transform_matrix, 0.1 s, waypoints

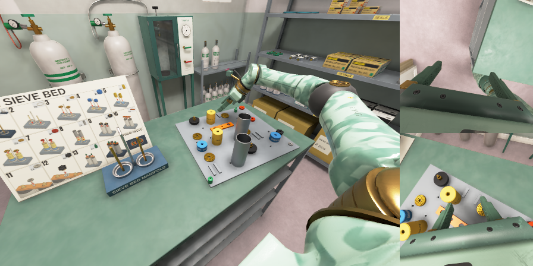R 632 -504 92, 49 33 -81, 56 -83 -1, 63. L 409 406 232, 0 0 -100, 0 -100 0, 110. Base. Head -34 40. Camera 163 -48 458, 63 -43 -65, -56 -83 0
right matrix: 0.673 0.557 0.487 0.632 0.446 -0.831 0.333 -0.504 0.590 -0.007 -0.807 0.092; gripper: 0.063
left matrix: 1.000 0.001 -0.001 0.409 0.001 -1.000 0.000 0.406 -0.001 0.000 -1.000 0.232; gripper: 0.110
base: 0.000 0.000 0.000
head: -0.598 0.701

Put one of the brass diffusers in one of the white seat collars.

right matrix: 0.701 0.486 0.522 0.645 0.389 -0.874 0.291 -0.546 0.598 -0.001 -0.801 0.060
left matrix: 1.000 0.001 -0.001 0.409 0.001 -1.000 0.000 0.407 -0.001 0.000 -1.000 0.232
head: -0.596 0.701
